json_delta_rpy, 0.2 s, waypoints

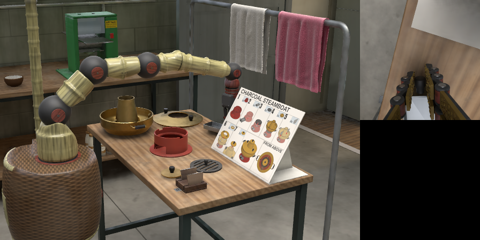R 831 119 822, 0 1 -100, -85 -52 0, 18. Base. Camera -22 -2004 1620, 26 91 -31, 96 -27 0

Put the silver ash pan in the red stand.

{"arm": {"position": {"x": -22.8, "y": 35.2, "z": 13.2}, "rotation": {"roll": -0.1, "pitch": 0.1, "yaw": 0.0}, "grip": 0.00}, "base": {"forward": 0.1, "left": -0.2, "turn_left": 0.0}}
